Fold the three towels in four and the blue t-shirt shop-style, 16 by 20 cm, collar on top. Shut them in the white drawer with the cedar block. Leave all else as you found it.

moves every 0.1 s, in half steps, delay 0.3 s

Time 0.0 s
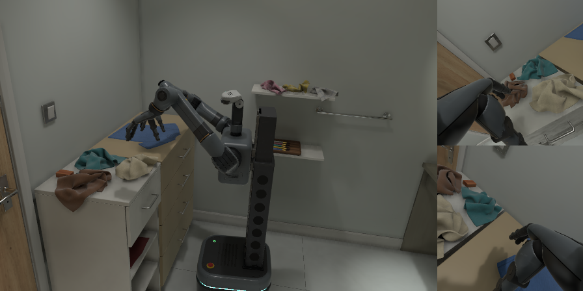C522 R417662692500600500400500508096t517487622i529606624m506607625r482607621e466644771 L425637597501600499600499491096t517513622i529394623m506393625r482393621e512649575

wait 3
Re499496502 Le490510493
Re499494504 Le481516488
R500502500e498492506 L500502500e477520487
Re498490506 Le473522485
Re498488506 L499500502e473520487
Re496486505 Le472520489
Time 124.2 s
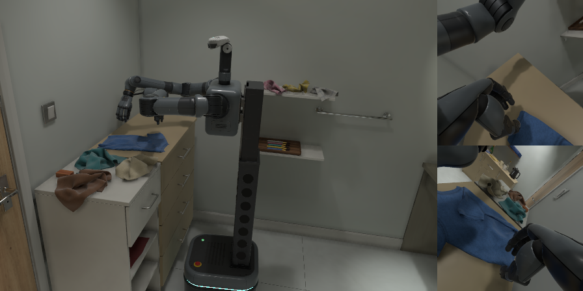C522 R366669747490600501486500401029t517523623i526569625m506570624r485570621e455631798 L416672753500600502490502400030t517476623i526429624m506428624r485428621e423614640

R504552489499490498500 L498544506500498500500
R503550490499492498500t500499500 L499542504
R502544494499492498500 L499538502499498502500e502512507
R501532498501494498500 L500530500
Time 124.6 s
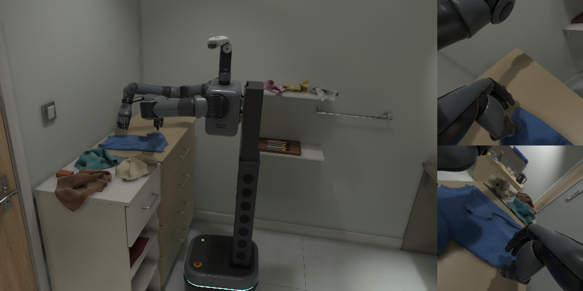C522 R367680744494600500495499400027t517525623i525568625m506569624r485569621e453635794 L414682755500600501492501400034t517478623i526429625m506428625r485428621e424619643

R501522498501496498500 L498520499
R501512498 L500510500
hold
R500498500
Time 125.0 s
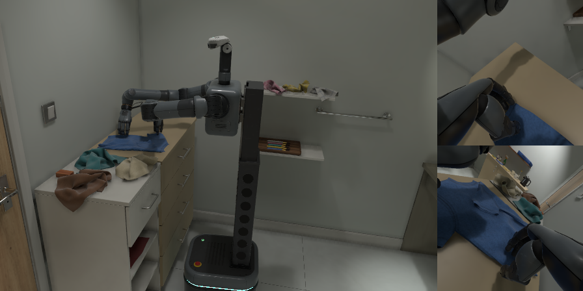C522 R368688742496600499500499400028t517524623i526569625m506569624r485569621e452638791 L414689755499600500493500400034t517478623i526429625m506428625r485428621e424622645

hold
hold
hold
R500502500
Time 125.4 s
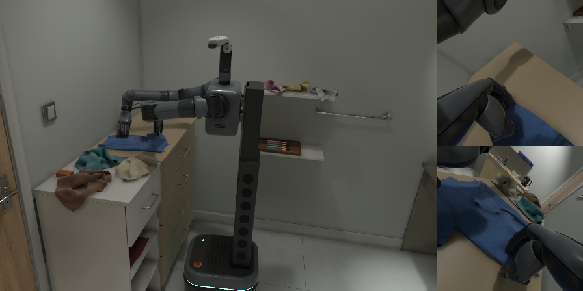C522 R368690742496600499500499400028t517524623i526569625m506569624r485569621e451639790 L414690755499600500493500400034t517478623i526429625m506428625r485428621e425623645

R500504500 L500504500
R500508500 L500508500
R500508500 L500508500
R500508500 L500506500
R500508500 L501508498
R500508500 L501508498
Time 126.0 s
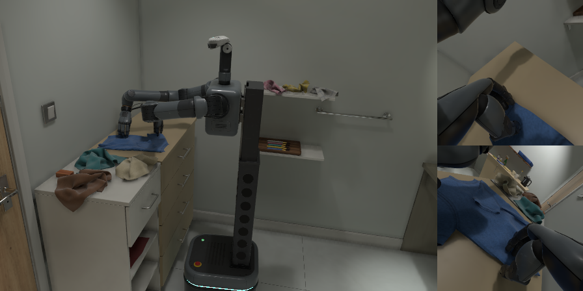C522 R368691742496600499500499400028t517524623i526569625m506569624r485569621e451639790 L414691755499600500493500400034t517478623i526429625m506428625r485428621e425623645

R500508500
L500508500i500499500
R499510502
L500510500t500500501
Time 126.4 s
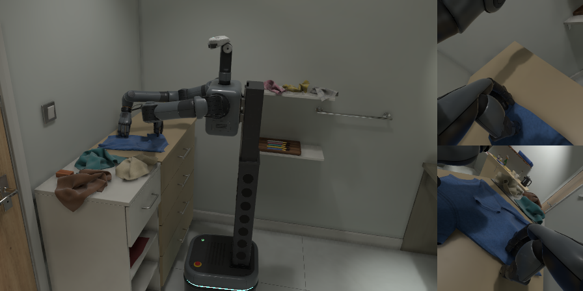C522 R368692742496600499500499400028t517524623i525569625m506569624r485569621e451639789 L414692755499600501493501400033t517478623i526429625m506428624r485428621e425624645

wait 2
Ri500502500 L498510499
Lt501500500
Rt500505500i500497500m500496500r500495500 Lt501494500i500504500m500505500r501506500
hold
Rm500496500r500495500 L498508499i500505500m500505500r501506500
Rt500504500i500497500m500496500r500495500 Lt500494499i500505500m500505500r501506500
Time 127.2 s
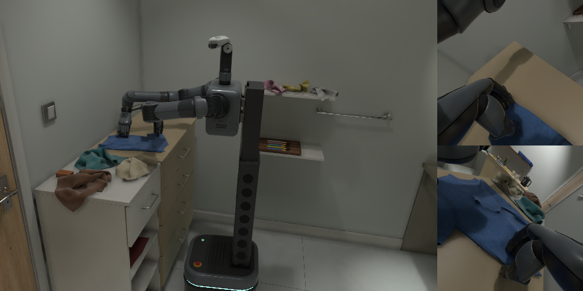C522 R368692742496600498500498400027t517525623i525568624m506569624r485569621e451640789 L414692756499600500493500400033t516478624i526428625m506428624r485428621e425624646

Rt500504500i500497500m500496500r500495500 Lt500494499i500505500m500505500r501506500
Rm500496500r500495500 Lt500494500i500505500m500505500r501506500
Rt500504500i500497500m500496500r500495500 Li500505500m500504500r501506500
Rt500504500m500496500r500495500 Lt501496500i500505500m500504500r501506500
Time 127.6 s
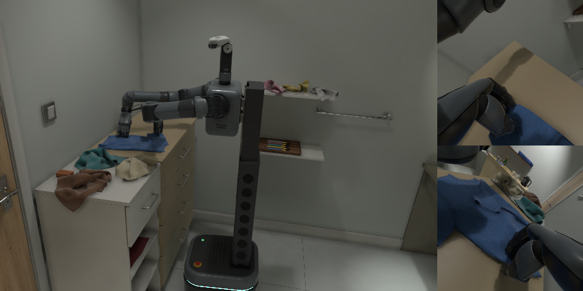C522 R368692742496600499500499400019t517529623i525565624m506564624r486563621e451640789 L414692755499600500493500400023t516474624i525433625m506434624r486436621e425624646

Rt500505500i500497501m500496500r500495500 L498510499t501494500i500505500m500504500r501506499
Rt500505500i500497501m500495500r500495500 Lt501494500i500505500m500504500r501506499
Rt500505500i500497500m500495500r500495500 Lt500494500i500505500m500504500r501506500
Rt500505500i500495500m500495500r500495500 Lt500493499i499505500m500504500
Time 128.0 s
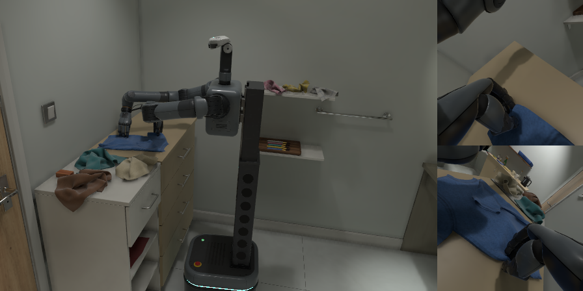C522 R368692742496600499500499400011t517533624i525562624m506559624r487557621e451640789 L414692755499600500493500400013t516469624i525440625m506440624r487443622e425624646

Rt500505500i500495500m500495500r500495500 L499508502t500493499i499506500m500505500r500504500
Rt500506500i500496500m500495500 Lt501493499i499506499m500505500
Rt500507500i499494500m500494500 Lt501498500i499507499m500505500
Rt501508498i500497499m500497499 L498510499t501498499m500506499
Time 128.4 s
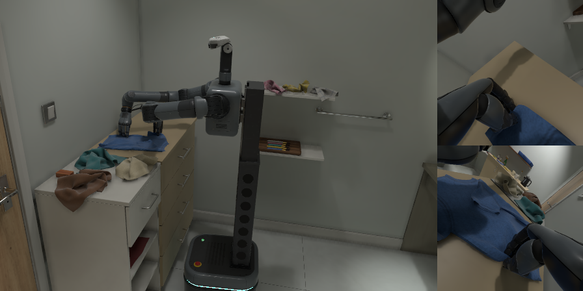C522 R368692742496600499500499400001t517538624i525558624m506554625r487551621e451640789 L414692755499600500493500400003t516464624i524445625m506445624r487450621e425624645

Rt502516495i499491497m500494497 Lt501491498m500502499
Rt503524491i499487495m500491495 Lt502483495i499508497m500503498
Rt503526490i499486495m500490496 Lt503475491i499512495m500505496
Lt504474491i499513495m500507497
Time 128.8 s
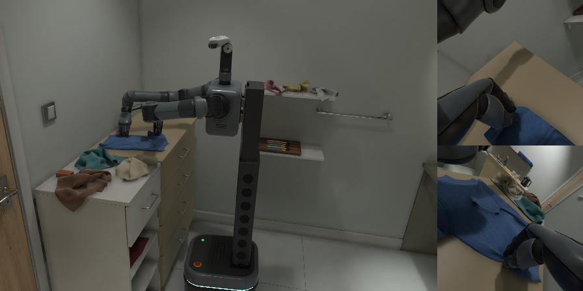C522 R368691742496600498500498400000t516539625i524554626m506552626r487547621e451640789 L414692756499600501493501400000t516465625i524449625m506449625r487453621e425624645

hold
R498510506
Lt504475490i499514494
Rm500490495 L498508501
hold
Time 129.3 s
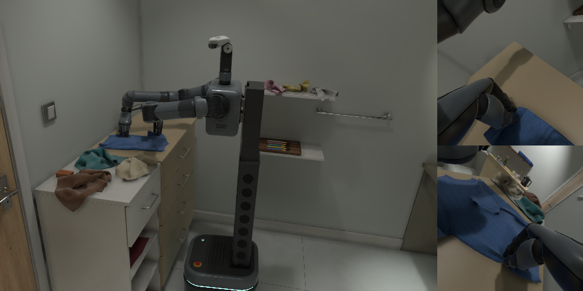C522 R368691742496600499500499400000t516541625i524553625m506552626r487547621e451640789 L415692755499600501493501400000t515463625i524450625m506448625r487453621e425624645

L498510501
hold
R499512504
hold
hold
hold
R498510506
hold
L498508499
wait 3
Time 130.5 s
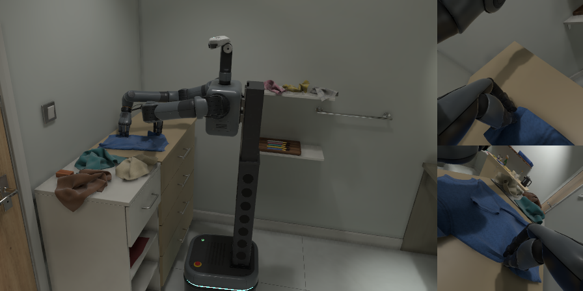C522 R368691742496600499500499400000t516541625i524553625m506551626r487547621e451640789 L415692755499600501493501400000t515463624i524449625m506448625r487453621e425624645

R499508504 L497502497
R499506504 L497496495
R499500504501502498500 L496486493499500498500m500508496
R499496502 L497474489
R500490500 L498468487
R501486498 L500468485
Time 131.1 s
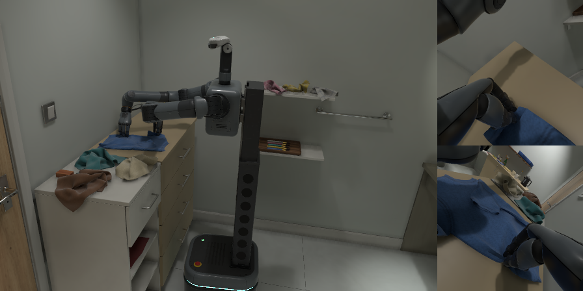C522 R368691742496600499500499400000t516541625i524553625m506551626r487547621e451640789 L414691755499600500493500400000t515462624i524449625m506448625r487453621e425624645

R501484498502502501500 L500468485
R501484498 L500468487
R499488498 L500470487
R499490498501500498500 L499476489498500499500
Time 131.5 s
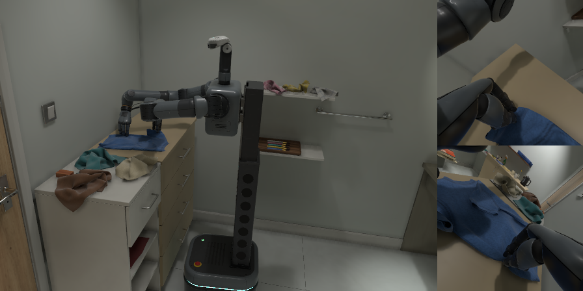C522 R368690742497600499500499400000t516541625i524553625m506551626r487547621e451639789 L414685752500600500493500400000t515462624i524449625m506448625r487453621e424621641

R501492498 L499482491
R501494498 L500486494
hold
L500498500
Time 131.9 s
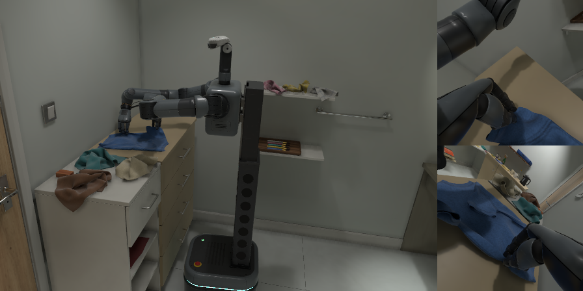C522 R367687742497600500499500400000t516541625i524553625m506551626r487547621e451638790 L414679749500600500493500400000t515462624i524449625m506448625r487453621e424617638

hold
hold
hold
hold
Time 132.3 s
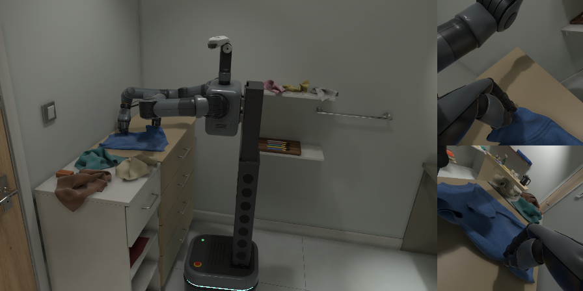C522 R368686741497600500499500400000t516541625i524553625m506551626r487547621e451637790 L414677748500600499494499400000t515462624i524449625m506448625r487453621e424617637

hold
R501498498502502501500 L500494492
R500496494 L500488485502500499500
R499494489504500501500 L499484477504500499500
R498490485506500502500 L499482470506500500500e504486461
R500490481508500502500 L500480466506500500500e505486458
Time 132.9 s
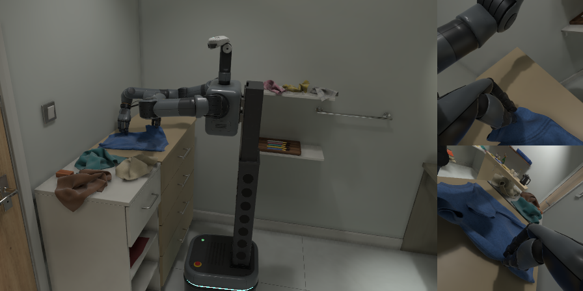C522 R368686741497600501498501400000t516541625i524553625m506551626r487547621e451637790 L414676747500600500493500400000t515462624i524449625m506448625r487453621e424616637

R500492481508500502500e495492496 L500480465506500500500
R498494485506502502500 L499484464504500499500
R498494485506502502500 L499488464507500498500
R501500484508502500500 L499496462507500498500
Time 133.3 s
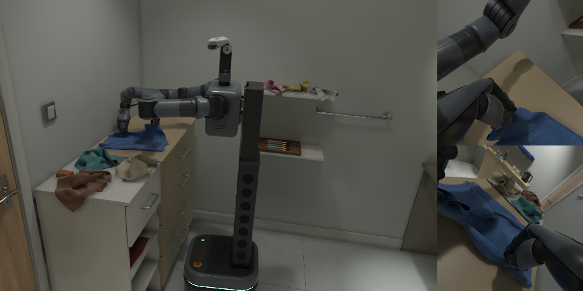C522 R367684738496600506498505400000t516541625i524553625m506551626r487547621e450637789 L413672741500600504494504400000t515462624i524449625m506448625r487453621e424614629

R499498483508502500500 L497498461506500500500
R499500483508500500500 L498502460509500499500
R499502483510500501500 L498506460511500499500
R499502483510500501500 L498510458511500499500
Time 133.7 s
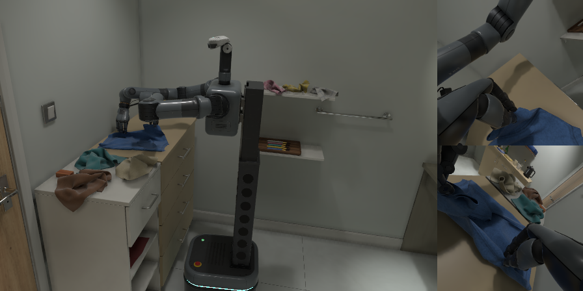C522 R367683735495599510496510401000t516541625i524553625m506551626r487547621e449635788 L413670734501600509494509401000t515462624i524449625m506448625r487453621e427613619

R499502483510502501500 L496510457511500497500
R499504483510502501500 L496512459511500497500
R499504483510500501500 L497514463511500499500
R500504485510500501500 L498516466511500499500
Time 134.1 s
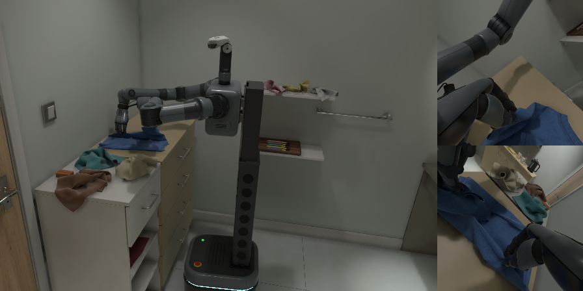C522 R367684731495598518496518402000t516541625i524553625m506551626r487547621e447635785 L412671724501598517494517402000t515462624i524449625m506448625r487453621e431616609

R500504487508500502500 L499518468508500500500
R500506487508500502500 L499522470506500500500
R500508487506500500500 L498526472507500498500
R499508489506500500500 L496530472507500498500
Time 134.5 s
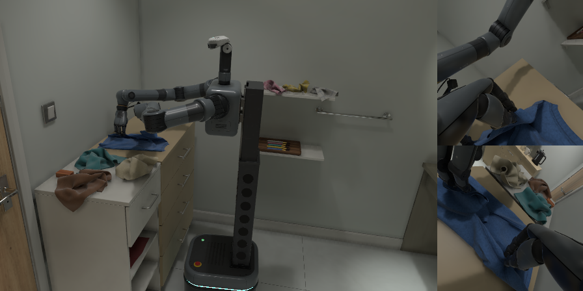C522 R366684729495597525495525403000t516541625i524553625m506552626r487547621e445634782 L412674717502597525494525403000t515462624i524449625m506448625r487453621e437619600

R499508489506500502500 L496532474506500500500
R499508489506500502500 L499532477506500500500
R500508492506500500500 L500528481504500499500
R500506494 L500520487
